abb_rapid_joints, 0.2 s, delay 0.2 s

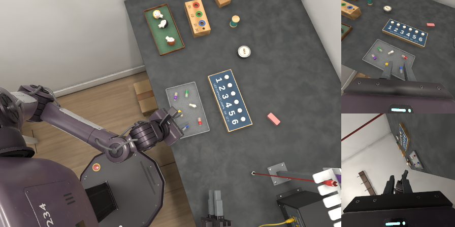R joints -5 53 -35 96 -17 39 -41, 421 -126 944, 42 91 -8, -39 10 -92, 20. L joints -7 26 -49 116 54 -58 -168, 435 139 910, 66 10 -75, 19 -98 4, 30. Torso joints 845. Camera 335 23 1741, 9 18 -98, 90 -43 0
T_ROB_R: MoveAbsJ [-5.1,53.4,-35.2,95.6,-16.8,39.4,-40.8], vmax, fine, tool0;
T_ROB_R: g_MoveTo 19.9;
T_ROB_L: MoveAbsJ [-7.5,26.1,-48.5,115.8,54.4,-58.3,-168.1], vmax, fine, tool0;
T_ROB_L: g_MoveTo 30.0;
Set_torso [844.7];

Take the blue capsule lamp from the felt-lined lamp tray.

T_ROB_R: MoveAbsJ [-0.2,57.0,-44.6,95.9,-7.7,40.6,-79.3], vmax, fine, tool0;
T_ROB_L: MoveAbsJ [3.5,22.8,-57.6,101.1,55.0,-62.8,-157.1], vmax, fine, tool0;
